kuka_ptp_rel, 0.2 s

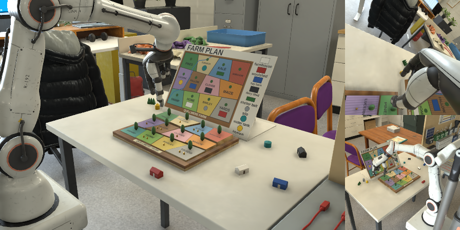R joints 4 10 96 19 71 -106, 624 87 908, 8 -2 -100, 43 90 2, 45, tips 21 16 177, 22 103 178, 9 62 106, -14 57 93, -30 55 84. Torso joints 315. Base. Camera -195 -837 1284, 66 67 -35, 71 -70 -1

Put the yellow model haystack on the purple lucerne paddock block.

PTP_REL {A1 -2.15, A2 0.19, A3 -0.27, A4 0.10, A5 -4.44, A6 4.70}
GRIP(31.7)
SET_thumb({thumb_x 0.0, thumb_y 6.8, thumb_z -0.1})
SET_index({index_x 0.1, index_y -3.7, index_z 0.0})
